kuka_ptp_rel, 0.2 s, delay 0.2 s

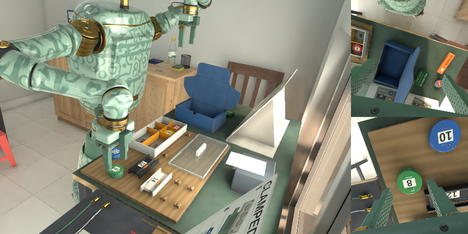R joints 68 87 -73 116 110 -93 62, 383 -433 61, 0 0 -100, 6 100 0, 57. L joints 141 40 -93 125 -88 112 -132, 330 138 337, 0 0 -100, 0 100 0, 110. Torso joints 274. Camera 765 -920 519, -35 83 -44, 90 43 10

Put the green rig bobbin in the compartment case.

R: PTP_REL {A1 -0.59, A2 -0.38, A3 -0.35, A4 -0.29, A5 -0.97, A6 0.98, A7 -0.18}
